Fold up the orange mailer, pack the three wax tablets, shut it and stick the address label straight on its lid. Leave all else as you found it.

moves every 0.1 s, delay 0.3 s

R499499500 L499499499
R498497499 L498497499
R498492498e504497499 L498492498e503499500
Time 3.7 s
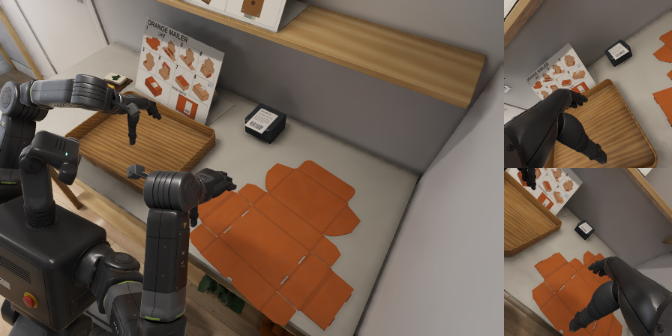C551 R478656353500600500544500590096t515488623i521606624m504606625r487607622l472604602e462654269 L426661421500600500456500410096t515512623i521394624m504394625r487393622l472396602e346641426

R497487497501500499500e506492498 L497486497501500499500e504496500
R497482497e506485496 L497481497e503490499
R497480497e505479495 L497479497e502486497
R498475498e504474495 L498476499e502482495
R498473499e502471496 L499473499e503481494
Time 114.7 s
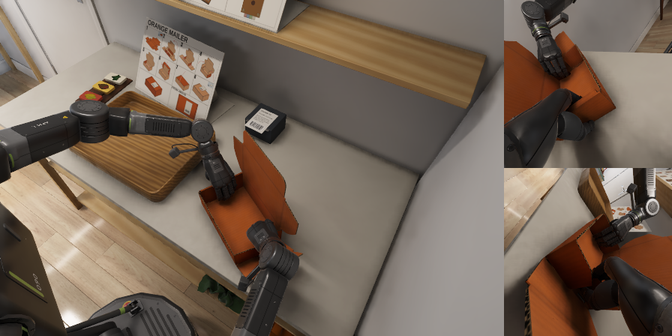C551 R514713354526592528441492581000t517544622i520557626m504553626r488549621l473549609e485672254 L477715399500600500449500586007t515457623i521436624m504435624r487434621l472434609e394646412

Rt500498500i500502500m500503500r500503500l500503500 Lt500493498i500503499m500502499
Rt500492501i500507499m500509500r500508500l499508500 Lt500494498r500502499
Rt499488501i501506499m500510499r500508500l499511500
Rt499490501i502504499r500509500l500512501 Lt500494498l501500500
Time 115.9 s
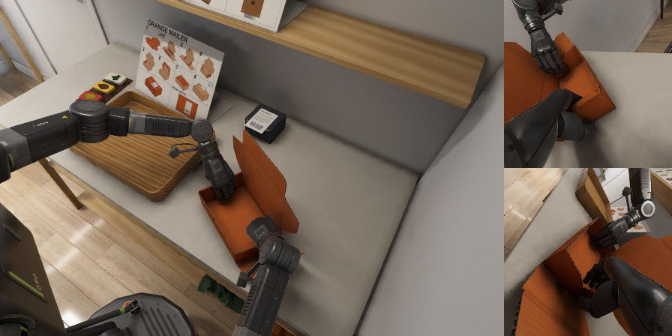C551 R514705353525594524441495581028t515524624i521567625m504567625r487567622l472570609e487669254 L477715399500600500449500586009t515459623i521435625m504434625r488434621l472435610e394646412

R491478501503520510500
R485486502504525512500
R478490503505528513500
R474491504505528513500
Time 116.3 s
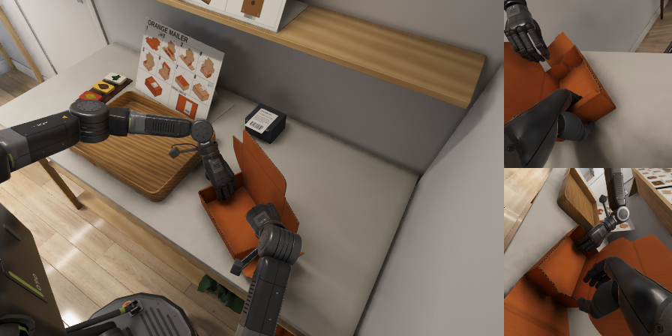C551 R513689353523595524452490587031t515524624i521569625m504569625r487571622l473572609e491664252 L477715399500600500449500586009t515459623i521435625m504434625r488434621l473434610e394646412

R470493506505528514500
R469495508506528513500
R468498510507528510500
R468501513509528507500
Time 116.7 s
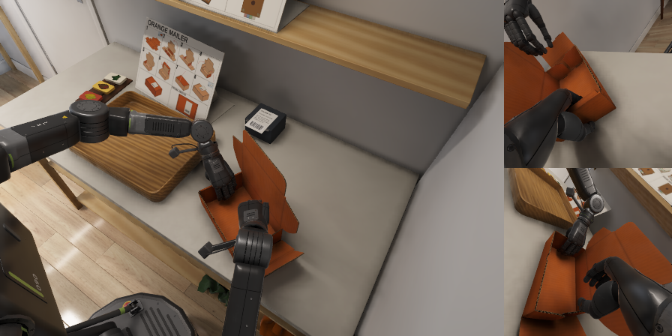C551 R503685354514596523492478597031t515523624i521570625m504569625r487571622l473572609e487669249 L477715399500600500449500586009t515459623i521435625m504434625r488434621l473434610e394646412

R463505519512528503500
R458508525514528499500
R456511530514528497500e435534534
R458513533512527497500e449520534 Lr500501500l499501499
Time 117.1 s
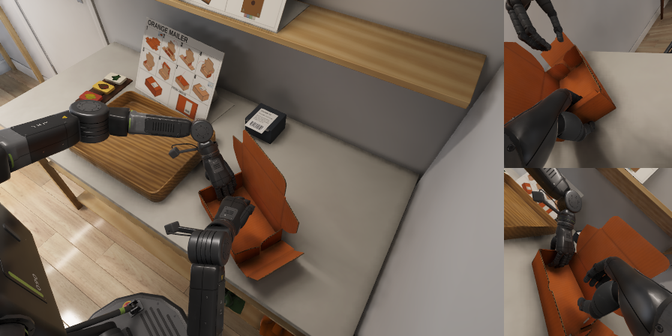C551 R490685359511595529534469589031t515523624i521570625m504570625r487571622l473572609e476680253 L477715399500600500449500586009t515459623i521435625m504434625r488434621l473434610e394646412

R462516537512525497500e456511537
R469516538510520496500e461505537
R476517538506511498500e480498534
R484515534e503491529
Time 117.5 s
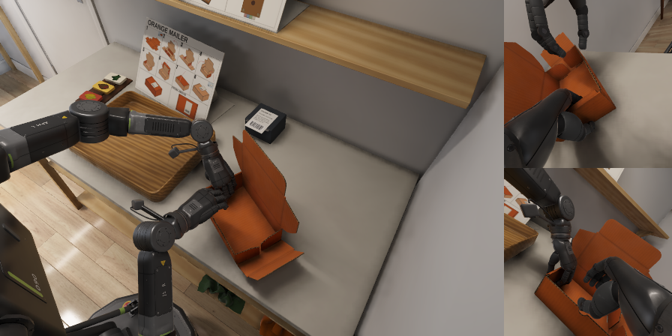C551 R473689372527588539563453562031t515523624i521570625m504570625r487571622l473572609e452694265 L477715399500600500449500586009t515459623i521435625m504434625r487434621l473435609e394646412

R494510520e513491517 Li500503499m500502499l501500500
R498505508e510494508
R500501501500500500500e506498502
hold
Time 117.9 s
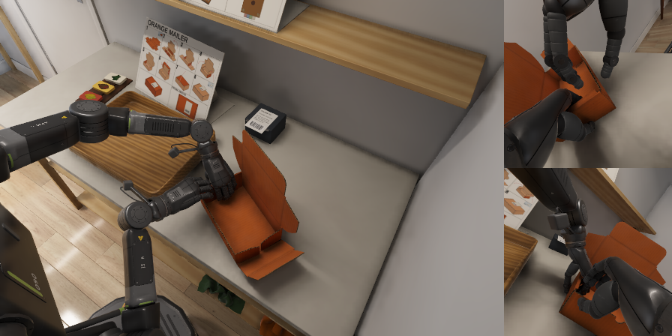C551 R465696387535584541570447549031t515523624i521570625m504570625r487571622l473572609e444693279 L477715399500600500449500586009t515459623i521435625m504434625r487434621l472435609e394646412

hold
hold
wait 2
R499499498
R498498496
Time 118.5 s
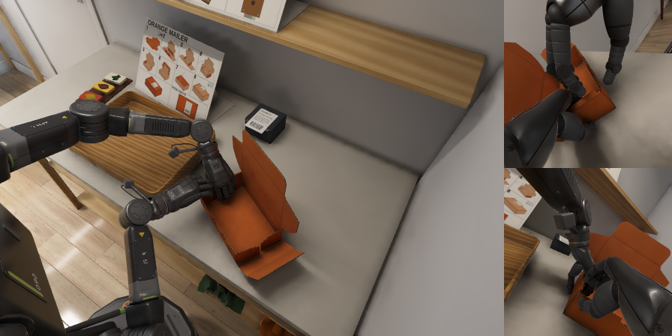C551 R465697388535584541570447548031t515523624i521570625m504570625r487571622l473572609e446692281 L477715399500600500449500586009t515459623i521435624m504434625r487434621l473434609e394646412

hold
R500498498
hold
hold
R503509499
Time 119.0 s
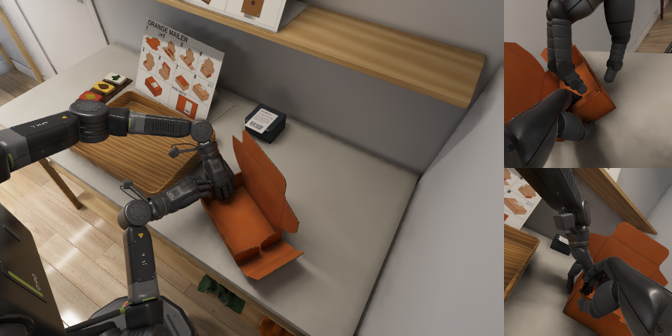C551 R464697388535584541570447549031t515523624i521570625m504570625r487571622l473572609e446692281 L477715399500600500449500586009t515459623i521435624m504434625r487434621l473434609e394646412

R505518498500499500500
R505519497 Lt501496499i500502500l499499500
R503516496
R504520496
R505523496 Lr500500501
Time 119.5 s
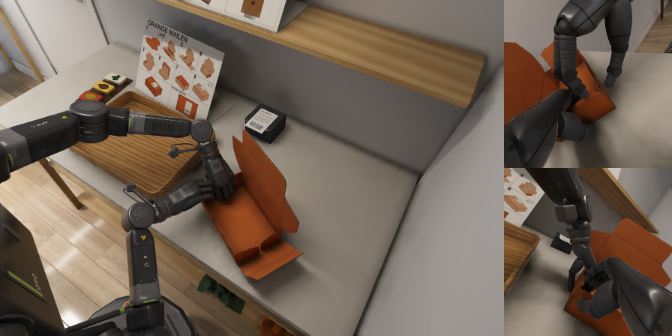C551 R465700388535583543569446549032t515523624i521571625m504570625r487571622l473572609e447692280 L477715400500600500449500586009t515459623i521434624m504434625r487434621l473434609e394646412

R505522497i499493500 Li500502499m500499500
Ri499491500
Ri499488500 Lt502495499i499500500r500501500
Ri499486499 Lr500502499
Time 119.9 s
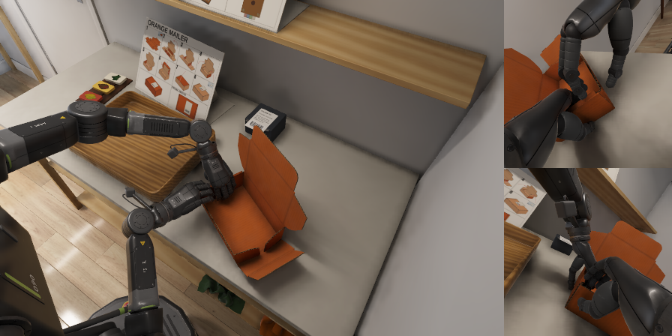C551 R465702387536582545568444548035t515523624i522577625m504570625r487571622l473572609e446693277 L476715399501600500448500586008t514458623i521436624m504435624r487434621l472434609e394646412

Ri499485499
Ri498483498 Lt502494498
Ri498482498 Li501500500
R506521499i498481497
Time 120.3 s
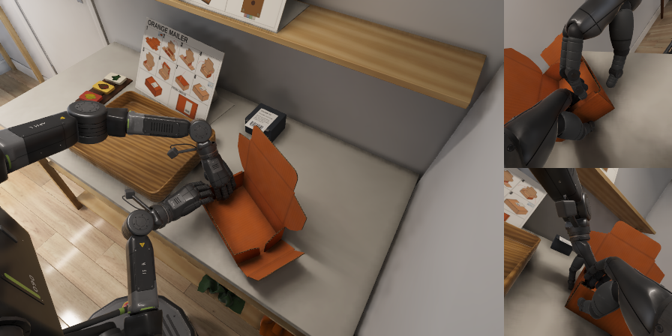C551 R465702387537581546567443547036t515523624i522578626m504570625r487571622l473572609e446693277 L476715399501600500448500586008t514458624i520436624m504434624r487435621l472434609e394646412

R506524498i499480497
R506526497i499479496
Ri499477496
Ri498476495
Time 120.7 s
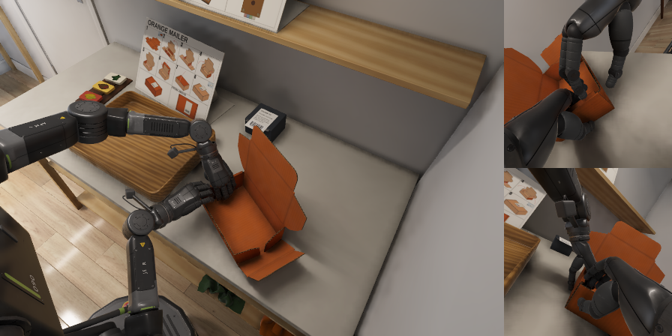C551 R465702387537581546567442547035t515523624i521577626m504570625r487571622l473572609e446693277 L476715399500600500448500586008t514457623i521436624m504434624r487435621l472434609e394646412

Ri498474495
Ri498473494
Ri498472493
Ri498471493
R506523498i498470492 Lm500501500
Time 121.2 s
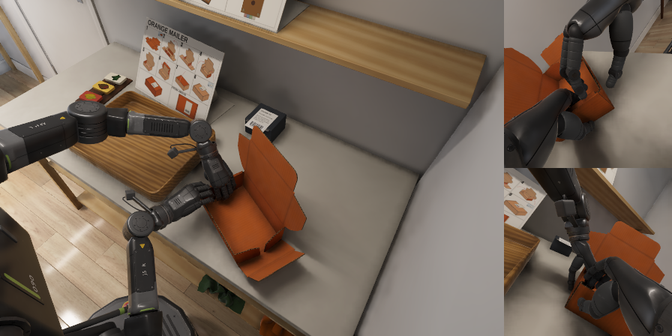C551 R465702387537580547567442546035t515523624i522577626m504570625r487571622l473572609e446694276 L476715399500600500448500586008t514457623i521435624m504434624r487435621l472434609e394646412

R504510501i498469492e503497506 Lt501498499m500500501r500499500
R502493503i498472493m500501500l500501500e504494513 Lt501507501i500499501m500499501r500498500l500498500
R505478501491496504500i499473492e513492511 Lt501515501i500497501m500498501r500497500l500497500
R508468494489489505500t500499500i500482493m500502500r500501500e524490504 Lt500515501
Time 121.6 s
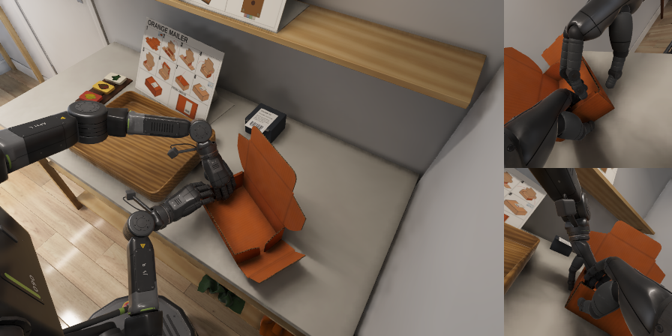C551 R465702387537580547567442547035t515523624i521576626m504570625r487571622l473572609e446693276 L476715399500600500448500586008t514457623i521435624m504434624r487435621l472434609e394646412

R521465483488483505500i501505501l500501500e541485492 Li500496501
R532471472487480505500i501519506e551480481 L500499499t500503500m500499501r500501500l500501500
R539477466487481504500i501521506r500501500l500501500e554476472 L503490498501497500500t500502500i500495501m500497501r500499500l500498500
R541480464488482503500i501514503 L506477499500493500500t500501500l500499500
